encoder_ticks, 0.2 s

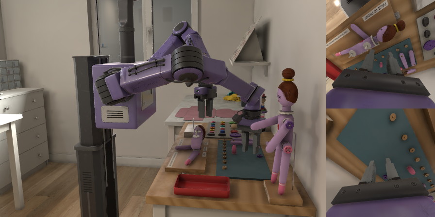R joints 111 20 55 84 -43 -79 15, 546 -87 67, -1 0 -100, -87 49 1, 31. L joints 146 26 48 125 -31 -69 48, 366 85 161, 0 -1 -100, 63 78 -1, 37. Torso joints 679. Base. Camera 451 -1228 438, -20 96 -19, 98 20 -2
3306,2271,2677,3001,1557,1151,2216,31,3707,2345,2591,3475,1690,1268,2598,37,679,0,0,2048

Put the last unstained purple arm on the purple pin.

3250,2127,2690,2811,1612,1125,2278,31,3703,2370,2504,3390,1698,1244,2631,37,678,0,0,2048
